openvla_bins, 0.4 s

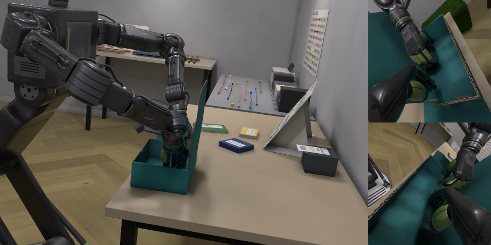R -54 166 1358, -11 96 26, 13 -25 96, 46, tips 16 20 124, 22 83 125, 4 81 125, -12 83 122, -28 85 109. L -21 118 1477, 1 95 32, -21 -31 93, 0, tips 15 -52 119, 25 -45 123, 4 -49 124, -13 -51 122, -27 -52 109. Base. Camera 1293, 11 -96 -26

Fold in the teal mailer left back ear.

128 128 128 128 128 128 146 128 128 128 128 128 128 128 128 128 128 128 128 128 128 128 132 132 118 134 131 118 0 125 141 133 129 121 131 128 125 130 128 128 128 128 128 128 128 128 128
